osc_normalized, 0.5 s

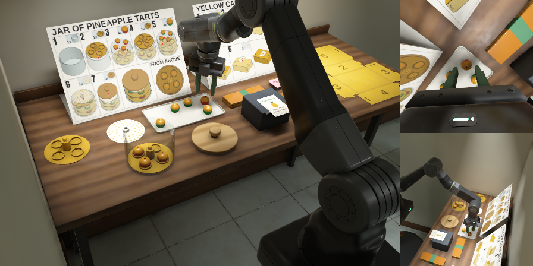R 724 -47 57, 0 0 -100, -71 -71 0, 40. Base. Camera -199 518 739, 67 -40 -63, -48 -87 4

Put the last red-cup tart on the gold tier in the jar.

[-0.002, 0.002, -0.181, 0.000, 0.000, 0.000, 0.27, 0.000, 0.000, 0.000]
